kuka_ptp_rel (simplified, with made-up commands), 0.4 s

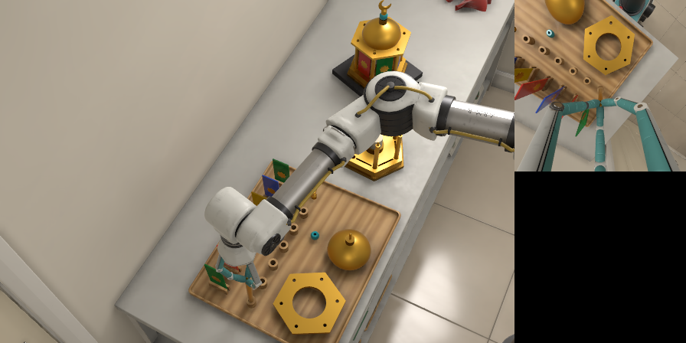R joints 84 9 -97 80 86 -82 -18, 612 71 1002, 0 0 -100, 0 100 0, 1, tips 0 -7 199, 7 4 199, -5 3 199. Torso joints 503. Base. Camera 268 535 2274, 28 -48 -83, -91 -40 -8

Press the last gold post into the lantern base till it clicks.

PTP_REL {A1 3.18, A2 9.18, A3 0.80, A4 10.23, A5 1.94, A6 -1.71, A7 0.70}
GRIP(0.0)
SET_torso({t1 -2.8})
